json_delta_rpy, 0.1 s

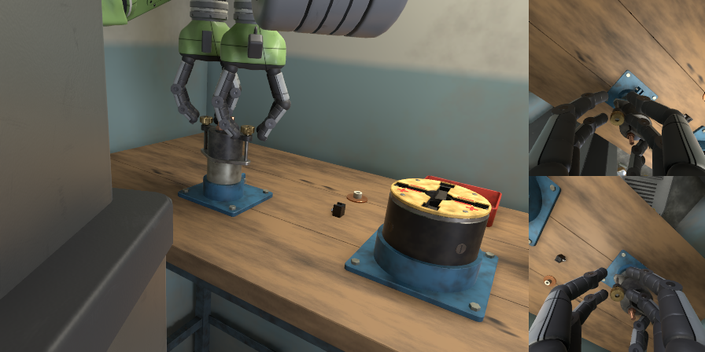R 421 -108 135, 1 0 -100, -17 99 0, 25, tips 18 -20 146, 18 21 147, -18 21 147, -18 -21 147. L 498 -26 136, 0 0 -100, 17 -99 0, 25, tips 18 21 146, 18 -20 147, -18 -21 146, -18 21 147. Camera -175 -173 274, 94 6 -34, 9 -99 7

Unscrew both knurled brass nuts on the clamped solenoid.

{"left": {"position": {"x": 0.0, "y": -0.5, "z": 0.0}}}
